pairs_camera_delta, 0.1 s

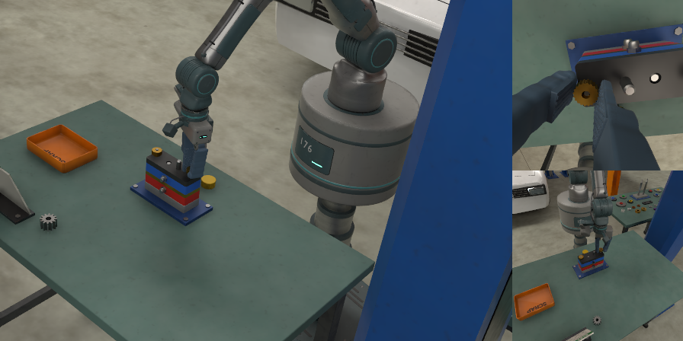R -161 -8 1838, -11 82 56, -44 -55 71, 24. Base. Camera 1170, 12 -82 -56

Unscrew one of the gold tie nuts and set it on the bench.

position x=+0 y=+0 z=+0 rotation rx=-0.1 ry=-1.6 rz=-0.9 grip=-24
